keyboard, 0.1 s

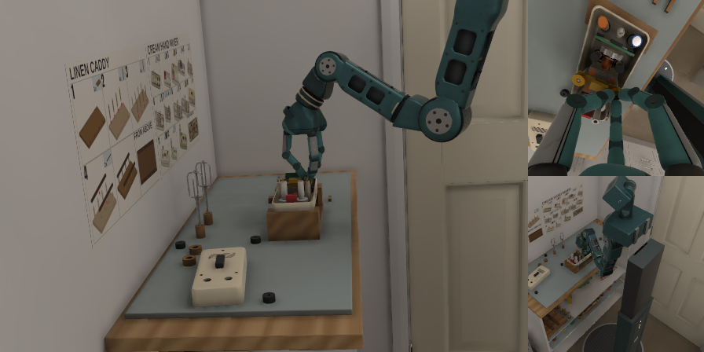R 69 391 1512, 1 100 0, 98 -1 -21, 8, tips 0 -12 152, 11 7 153, -10 6 152. Base. Camera 527, -2 25 97, 100 8 0

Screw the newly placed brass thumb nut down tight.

> r1 q12 x2
